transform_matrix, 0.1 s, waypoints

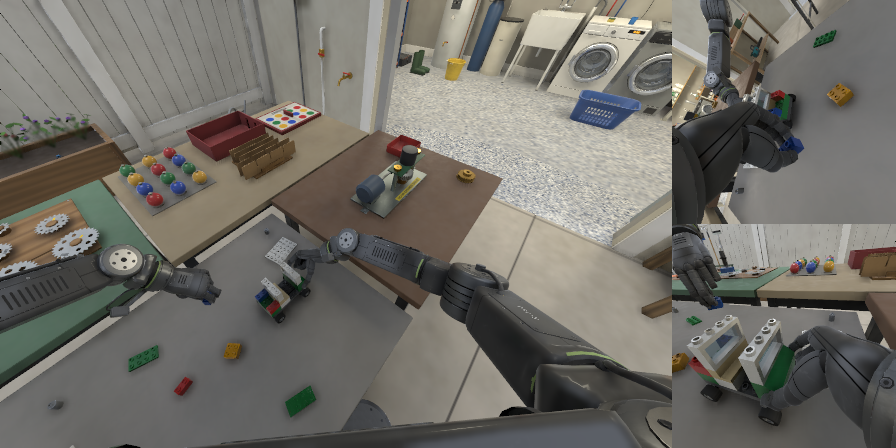R 477 87 812, -50 50 -71, 71 70 -1, 40, tips 13 3 105, 13 74 106, 5 38 53, -9 36 47, -18 35 43. L 409 300 860, 15 -1 -99, 9 100 0, 11, tips 13 -28 104, 20 -51 105, 6 -52 105, -9 -35 47, -18 -35 43. Base. Head -4 49. Camera 132 -4 1434, 65 -5 -75, -7 -100 0
right matrix: -0.493 0.713 -0.499 0.477 0.508 0.701 0.500 0.087 0.706 -0.007 -0.708 0.812; gripper: 0.040; thumb: 0.013 0.003 0.105; index: 0.013 0.074 0.106; middle: 0.005 0.038 0.053; ring: -0.009 0.036 0.047; little: -0.018 0.035 0.043
left matrix: -0.984 0.089 0.153 0.409 0.089 0.996 -0.012 0.300 -0.154 0.001 -0.988 0.860; gripper: 0.011; thumb: 0.013 -0.028 0.104; index: 0.020 -0.051 0.105; middle: 0.006 -0.052 0.105; ring: -0.009 -0.035 0.047; little: -0.018 -0.035 0.043
base: 0.000 0.000 0.000
head: -0.074 0.852

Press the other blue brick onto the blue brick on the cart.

right matrix: -0.491 0.722 -0.487 0.478 0.518 0.691 0.504 0.086 0.701 -0.005 -0.714 0.813; gripper: 0.026; thumb: 0.014 0.016 0.105; index: 0.014 0.062 0.106; little: -0.018 0.034 0.043
left matrix: -0.901 0.411 0.140 0.411 0.406 0.912 -0.062 0.244 -0.153 0.001 -0.988 0.878; gripper: 0.000; thumb: 0.015 -0.041 0.100; index: 0.019 -0.044 0.103; middle: 0.005 -0.045 0.102; little: -0.018 -0.036 0.042
base: 0.000 -0.001 0.000
